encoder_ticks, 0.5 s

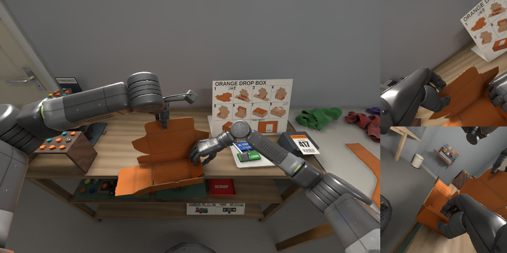R joints 50 32 -56 86 101 -68 -65, 435 -41 863, -4 27 -96, -16 95 27, 19, tips 15 32 123, 20 65 125, 3 66 125, -13 65 121, -28 62 109. L joints 89 34 -78 114 53 -95 79, 485 91 1050, 4 1 -100, -100 -7 -4, 14, tips 15 -30 124, 20 -59 127, 4 -58 124, -13 -55 121, -28 -92 108. Torso joints 312. Base. Head 0 42. Camera 89 0 1408, 73 0 -69, 0 -100 0
2615,2410,1406,3031,3197,1279,1309,19,15,32,123,20,65,125,3,66,125,-13,65,121,-28,62,109,3064,2430,1157,3346,2652,973,2948,14,15,-30,124,20,-59,127,4,-58,124,-13,-55,121,-28,-92,108,312,0,0,2048,2049,2525

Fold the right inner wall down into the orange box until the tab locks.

2664,2368,1321,3029,3058,1267,1416,28,15,26,125,22,68,125,4,70,125,-13,68,121,-27,70,109,3065,2431,1158,3351,2653,969,2951,20,15,-29,124,21,-64,125,4,-64,125,-13,-65,122,-28,-93,108,312,0,0,2048,2049,2525
